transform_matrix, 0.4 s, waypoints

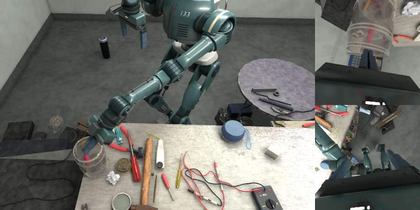R 414 40 1153, 0 0 -100, 0 -100 0, 110. L 810 221 952, 78 -7 -62, 8 100 -1, 3. Camera 898 690 1699, -44 -46 -77, -73 69 1
right matrix: 1.000 0.001 0.000 0.414 0.001 -1.000 0.001 0.040 0.000 -0.001 -1.000 1.153; gripper: 0.110
left matrix: -0.621 0.077 0.780 0.810 0.038 0.997 -0.069 0.221 -0.783 -0.013 -0.622 0.952; gripper: 0.003

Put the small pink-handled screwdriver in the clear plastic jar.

left matrix: -0.621 0.077 0.780 0.810 0.038 0.997 -0.068 0.222 -0.783 -0.013 -0.622 0.947; gripper: 0.000
